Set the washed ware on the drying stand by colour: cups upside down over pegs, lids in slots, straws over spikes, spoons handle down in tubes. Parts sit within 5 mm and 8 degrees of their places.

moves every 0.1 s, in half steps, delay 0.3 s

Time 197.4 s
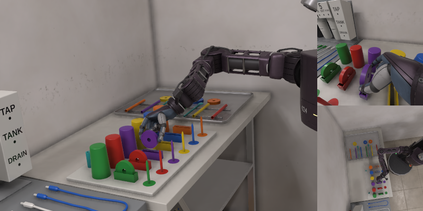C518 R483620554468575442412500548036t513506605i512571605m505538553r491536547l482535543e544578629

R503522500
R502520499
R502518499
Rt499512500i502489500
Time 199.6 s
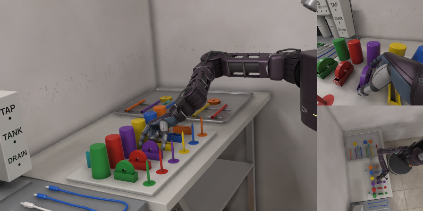C518 R484623555466574442413499549051t512496605i513582606m505537556r491536549l481534545e545580630

R506426568522494493500m500500502l500500501
R509456596528494491500r500500501l500500501
R509482610532494489500r500500501
R509496613532494489500
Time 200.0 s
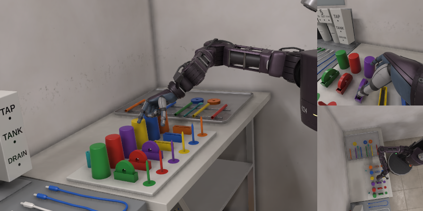C518 R485604561469580448412498548050t512497605i512582606m505536562r491534554l481534548e549569635

R509506613530494490500e550504547
R509510613530494490500
R509512613530494490500
R509514613532494489500
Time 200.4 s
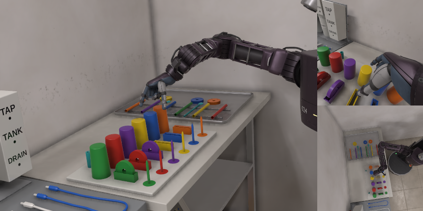C518 R486601580476590462410495544050t512497605i512582606m505537562r491534555l481534549e556568642

R509514613532494489500
R509512613530494490500
R509512613530494490500
R507512614531494492500
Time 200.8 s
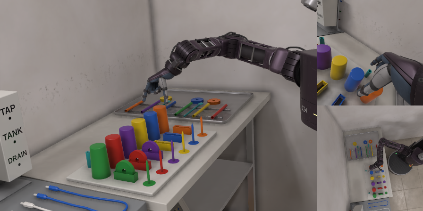C518 R488604606485597483408492538050t512497605i512582606m505537562r491534555l481534549e567572652

R509514613531494492500
R509514613530494490500
R509512613532494489500
R508512611532492489500
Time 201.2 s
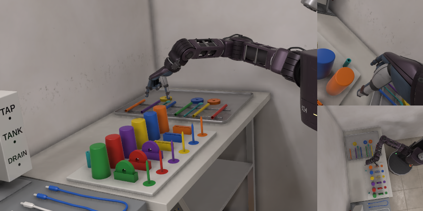C518 R489607630491600502406491532050t512497605i512582606m505537562r491534555l481534549e575575656

R509514613531494492500
R509514613531494492500
R509514613531494492500
R508514611530494490500
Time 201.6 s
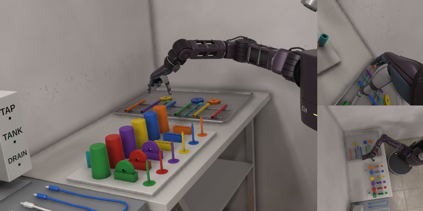C518 R491610654498597523404492526050t512497605i512582606m505537562r491534555l481534549e579578658

R511514612530494490500
R509514613531494492500
R509514613531494492500
R509518610530494490500
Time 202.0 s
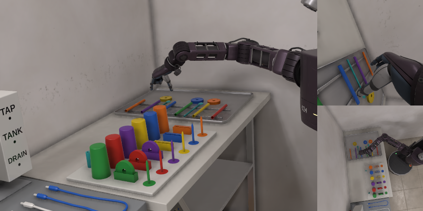C518 R493613677503591542402493520050t512497605i512582606m505537562r491534555l481534549e581580659

R508526608530494490500
R507534604531494492500
R507550590530494493500
R504562569525494494500
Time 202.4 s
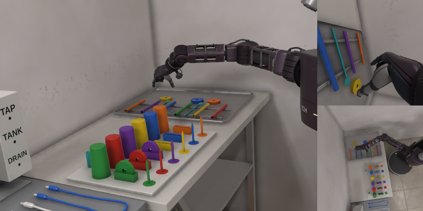C518 R494615698506582558401496516050t512497605i512582606m505537562r491534555l481534549e581580659

R503560540515496496500
R501548514506498498500e476506491
R502528499e485498494
Re493496498
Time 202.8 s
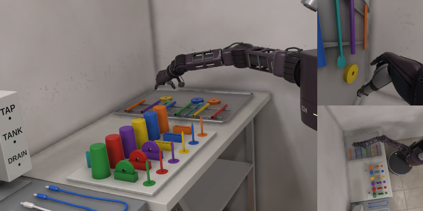C518 R496626718508568573401500511050t512497605i512582606m505537562r491534555l481534549e575583656

R501500494501500502500
hold
hold
hold
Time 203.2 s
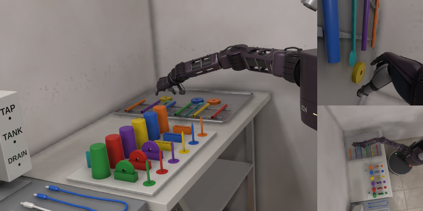C518 R496631719508567574401500510050t512497605i512582606m505537562r491534555l481534549e573583656

hold
hold
hold
R502496496
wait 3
R500512497t500503500i500497500l501499501
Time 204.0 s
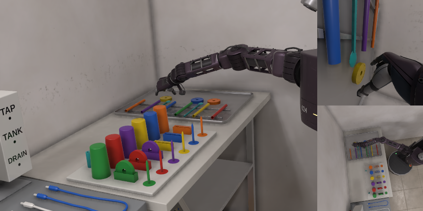C518 R496631719507566575401499510050t512497605i512582606m505537562r491534555l481534549e573583656

R500522497500500497500
R500526497i500497499
R500522497t500502499i500497499
R502514496i500496500
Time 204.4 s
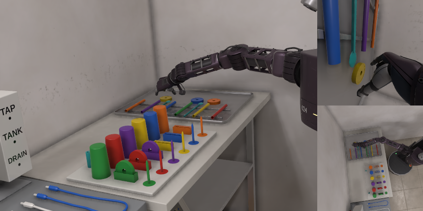C518 R496632719508566575401500510047t512498605i512580606m505537562r491534555l482533550e573584655

R503506498t500503499i500494500
Rt500505500i500494500
Rt500505500i500495500
R500498497t500505500i500498500
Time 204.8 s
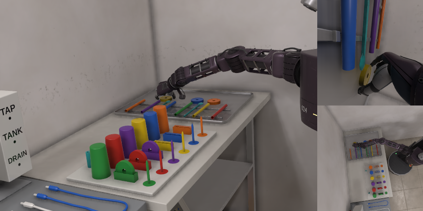C518 R495636719508566575401501510042t512501604i512575605m505537562r491534555l482533550e571585655

Rt500504500i500495500
Rt501508501i501490500m500500498r500500498l500500498
Rt501511500i501486499m500500497
Rt501512500r500500497l501500498
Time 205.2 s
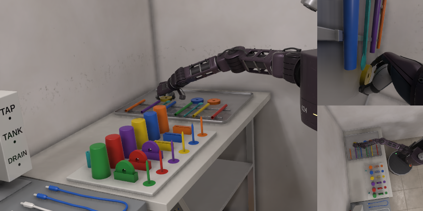C518 R495637719508566575401501510037t512505604i512571605m505537562r491534555l482533550e571585654

R503490490498500501500t501513500i501487499m500500497l501501498
R502472479495500504500r500500498
R499456456488502504500m500500497r500500498l500500498
R501448427480504507500
R500448406473506507500t500513499m500500497r500500498l500500498
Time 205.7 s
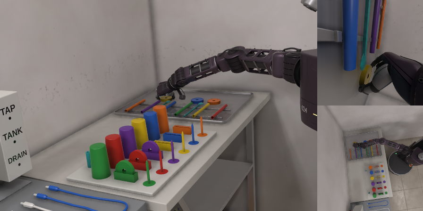C518 R496636718508567574401500510036t513505605i512570605m505537558r492534552l482534547e573584655

R500448396472506509500
R499450391469506508500m500500498r500501498l500501498
R499452391469506508500
R498454390467506509500
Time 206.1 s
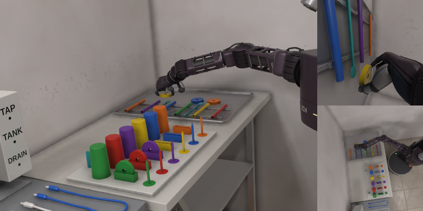C518 R495626703507577564401497513036t513505605i512570605m505537555r492533550l482534545e581582659

R498458387467506509500m500501499r500501499l500501499
R498462387469508508500
R498464387469508508500
R497466385469506508500
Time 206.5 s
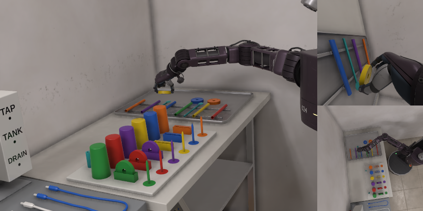C518 R495618684504587549402495517036t513505604i512570605m505537554r492534549l482534544e583581660

R497468385467506509500r500501499
R497470385467506509500
R497470385469506508500
R500470386469506508500
